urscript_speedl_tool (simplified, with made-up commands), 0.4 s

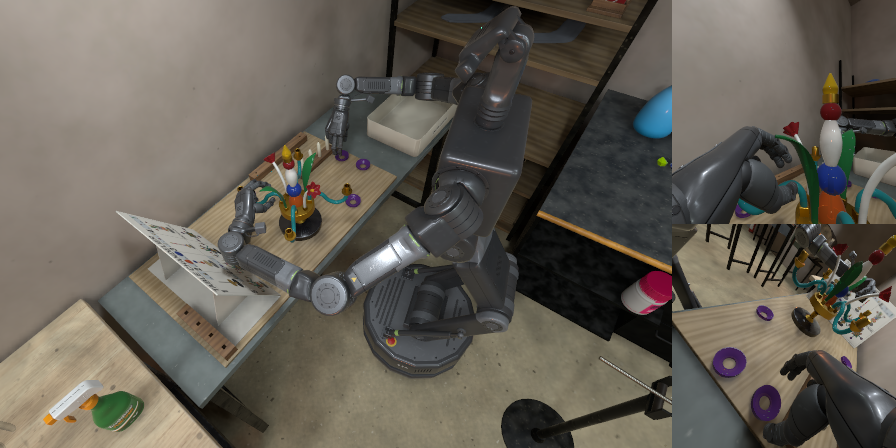R -21 952 1080, 0 100 0, -33 0 -94, 70, tips 15 4 124, 24 89 125, 7 90 125, -10 41 66, -21 39 59. L -242 822 728, 49 49 72, 39 62 -68, 26, tips 15 -26 124, 24 -67 125, 7 -68 125, -10 -40 66, -21 -39 60. Base. Camera 1876, -4 80 59, 100 4 0

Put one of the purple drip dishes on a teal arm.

right: speedl(in_tool([0.000, -0.001, 0.075, 0.00, 0.00, 0.00]), a=5)
right: rq_move(70)
right: set_thumb([0.000, 0.000, 0.000])
right: set_index([0.000, 0.000, 0.000])
right: set_middle([0.000, 0.000, 0.000])
right: set_ring([0.000, 0.000, 0.000])
right: set_little([0.000, 0.000, 0.000])
left: speedl(in_tool([0.000, 0.000, 0.000, 0.00, 0.00, 0.00]), a=5)
left: rq_move(186)
left: set_thumb([0.000, 0.000, 0.000])
left: set_index([0.000, 0.000, 0.000])
left: set_middle([0.000, 0.000, 0.000])
left: set_ring([0.000, 0.000, 0.000])
left: set_little([0.000, 0.000, 0.000])
set_base([0.000, 0.000, 0.000])
